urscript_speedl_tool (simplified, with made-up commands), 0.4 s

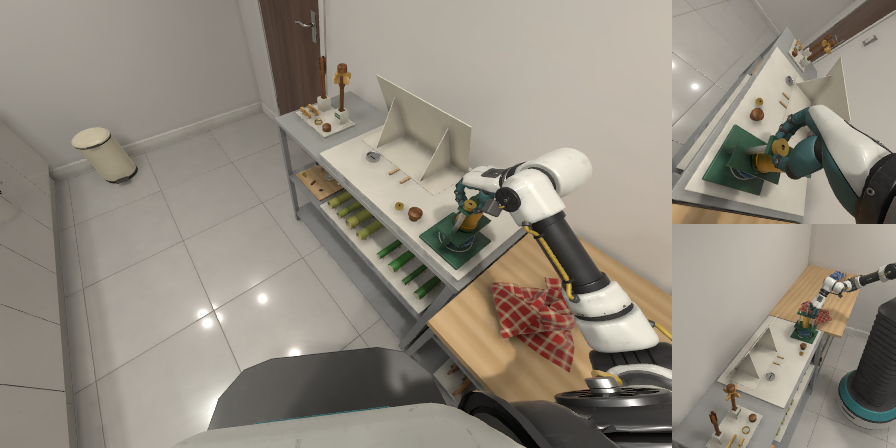R 334 485 431, 20 97 12, -50 0 86, 24, tips 15 28 124, 25 65 125, 10 68 126, -10 43 56, -22 42 51. Base. Camera 705, 0 79 61, 100 0 0

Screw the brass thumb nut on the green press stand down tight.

speedl(in_tool([-0.001, -0.002, 0.000, -0.01, -0.01, -0.01]), a=5)
rq_move(145)
set_thumb([0.001, -0.023, 0.000])
set_index([-0.002, 0.029, 0.000])
set_middle([-0.007, 0.021, -0.002])
set_ring([0.000, -0.004, 0.013])
set_little([0.001, -0.006, 0.010])
set_base([0.000, 0.000, -0.002])
